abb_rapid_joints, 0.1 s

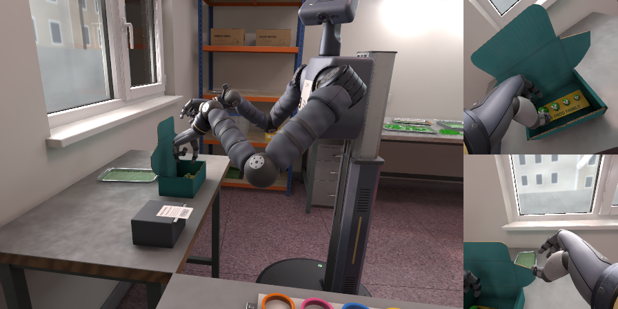R joints 23 38 -26 126 14 -57 78, 572 -140 233, 50 58 -64, 86 -34 37, 18, tips 15 24 124, 15 69 126, 7 44 74, -10 40 66, -21 39 60. L joints 45 24 -51 109 25 -87 54, 550 56 116, 1 -11 -99, -100 8 -2, 24, tips 15 -19 124, 15 -74 126, 6 -44 75, -10 -41 66, -21 -39 60. Torso joints 678. Base. Camera 368 1098 467, 1 -95 -30, -100 -2 2
T_ROB_R: MoveAbsJ [23.3,38.0,-26.3,126.2,14.1,-57.3,78.1], vmax, fine, tool0;
T_ROB_R: g_MoveTo 17.6;
T_ROB_R: Set_thumb [15.2,24.1,124.3];
T_ROB_R: Set_index [14.8,69.5,125.7];
T_ROB_R: Set_middle [6.7,43.8,73.5];
T_ROB_R: Set_ring [-9.7,40.3,65.9];
T_ROB_R: Set_little [-21.4,38.9,59.5];
T_ROB_L: MoveAbsJ [44.7,24.4,-51.1,108.8,25.1,-87.1,53.7], vmax, fine, tool0;
T_ROB_L: g_MoveTo 24.2;
T_ROB_L: Set_thumb [14.7,-19.4,124.4];
T_ROB_L: Set_index [14.8,-73.7,125.6];
T_ROB_L: Set_middle [6.2,-43.5,74.5];
T_ROB_L: Set_ring [-9.8,-40.6,65.8];
T_ROB_L: Set_little [-21.1,-38.6,59.6];
Set_torso [678.2];
Set_base [0.0,0.0,0.0];

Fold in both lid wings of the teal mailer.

T_ROB_R: MoveAbsJ [24.8,35.5,-26.5,124.8,14.6,-62.1,79.9], vmax, fine, tool0;
T_ROB_R: g_MoveTo 17.7;
T_ROB_R: Set_thumb [15.0,24.0,124.3];
T_ROB_R: Set_index [14.6,69.3,125.7];
T_ROB_R: Set_middle [6.6,43.9,73.7];
T_ROB_R: Set_ring [-9.7,40.4,66.1];
T_ROB_R: Set_little [-21.1,38.9,59.5];
T_ROB_L: MoveAbsJ [42.5,29.1,-45.5,112.5,29.0,-83.3,57.6], vmax, fine, tool0;
T_ROB_L: g_MoveTo 19.7;
T_ROB_L: Set_thumb [14.7,-21.4,124.4];
T_ROB_L: Set_index [14.8,-69.7,125.6];
T_ROB_L: Set_middle [6.1,-43.3,74.0];
T_ROB_L: Set_ring [-9.9,-40.6,65.8];
T_ROB_L: Set_little [-20.9,-38.6,59.7];
Set_base [0.1,0.0,0.0];
